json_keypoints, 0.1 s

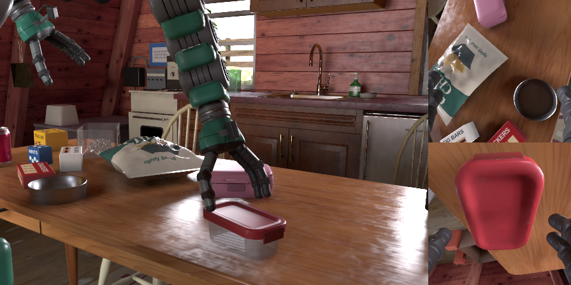R 488 -450 95, -18 -38 -90, 90 -44 1, 109, tips 0 -64 146, 12 62 146, -12 62 147. L 582 53 327, 37 -44 -82, -93 -12 -35, 126, tips 0 75 145, 12 -74 147, -12 -74 147. Camera -184 -720 321, 89 42 -17, 43 -90 1
{"right": {"points": [509.9, -403.5, 203.3, 430.0, -421.2, 94.4, 545.9, -478.2, 95.2], "thumb": [0.0, -63.9, 145.7], "index": [11.5, 62.2, 146.4], "middle": [-11.5, 62.5, 147.0]}, "left": {"points": [538.2, 105.6, 425.5, 514.6, 43.8, 301.6, 650.2, 61.8, 352.8], "thumb": [0.0, 75.1, 145.4], "index": [11.5, -74.1, 146.5], "middle": [-11.5, -74.1, 146.5]}}

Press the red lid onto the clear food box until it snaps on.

{"right": {"points": [486.2, -402.9, 246.1, 416.2, -414.9, 129.7, 533.0, -470.3, 137.2], "thumb": [0.0, -63.7, 145.6], "index": [11.5, 62.7, 146.3], "middle": [-11.5, 63.0, 146.9]}, "left": {"points": [538.1, 105.6, 425.6, 514.5, 43.9, 301.6, 650.1, 61.9, 352.9]}}
